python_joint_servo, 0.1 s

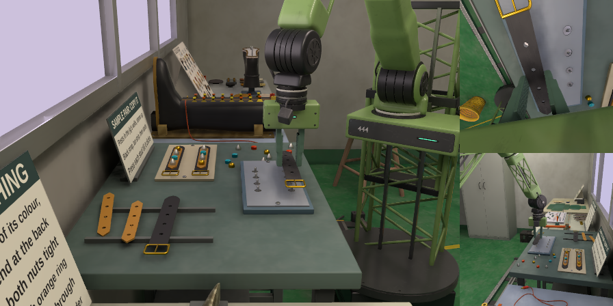R joints -2 37 111 0 32 -36, 793 26 849, 0 0 -100, 63 -78 0, 30. Torso joints 553. Base. Camera 1618 528 1181, -74 -60 -30, -63 78 0
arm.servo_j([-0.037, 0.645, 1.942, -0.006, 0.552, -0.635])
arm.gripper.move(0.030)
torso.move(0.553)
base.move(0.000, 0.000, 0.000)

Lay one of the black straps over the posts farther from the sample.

arm.servo_j([-0.038, 0.653, 1.943, -0.013, 0.547, -0.624])
arm.gripper.move(0.026)
